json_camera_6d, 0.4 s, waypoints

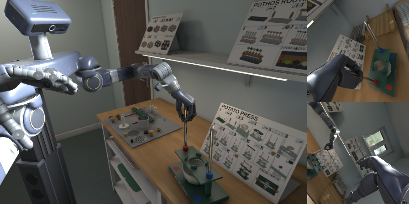R -187 22 343, 74 58 34, 45 -80 39, 96, tips 15 -12 123, 21 106 124, 4 106 125, -13 107 122, -28 104 102. L 143 77 856, 5 93 37, -90 -11 42, 0, tips 19 -40 123, 23 -51 124, 5 -57 125, -10 -41 62, -21 -39 56. Base. Camera 675, -6 -93 -37
{"right": {"position": [-0.187, 0.022, 0.343], "rotation": [-0.500, 0.134, 0.856, 0.453, -0.802, 0.390], "gripper": 0.096, "thumb": [0.015, -0.012, 0.123], "index": [0.021, 0.106, 0.124], "middle": [0.004, 0.106, 0.125], "ring": [-0.013, 0.107, 0.122], "little": [-0.028, 0.104, 0.102]}, "left": {"position": [0.143, 0.077, 0.856], "rotation": [-0.432, 0.354, -0.829, -0.900, -0.114, 0.421], "gripper": 0.000, "thumb": [0.019, -0.040, 0.123], "index": [0.023, -0.051, 0.124], "middle": [0.005, -0.057, 0.125], "ring": [-0.010, -0.041, 0.062], "little": [-0.021, -0.039, 0.056]}, "base": [0.000, 0.000, 0.000]}

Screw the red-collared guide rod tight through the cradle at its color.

{"right": {"position": [-0.187, 0.023, 0.342], "rotation": [-0.500, 0.132, 0.856, 0.453, -0.802, 0.388], "gripper": 0.096, "thumb": [0.015, -0.012, 0.123], "index": [0.021, 0.106, 0.124], "middle": [0.004, 0.106, 0.125], "ring": [-0.013, 0.107, 0.122], "little": [-0.028, 0.104, 0.102]}, "left": {"position": [0.143, 0.076, 0.857], "rotation": [-0.909, 0.194, -0.369, -0.414, -0.312, 0.855], "gripper": 0.000, "thumb": [0.015, -0.059, 0.115], "index": [0.021, -0.044, 0.120], "middle": [0.006, -0.044, 0.120], "ring": [-0.010, -0.042, 0.058], "little": [-0.021, -0.040, 0.053]}, "base": [0.000, 0.000, 0.000]}
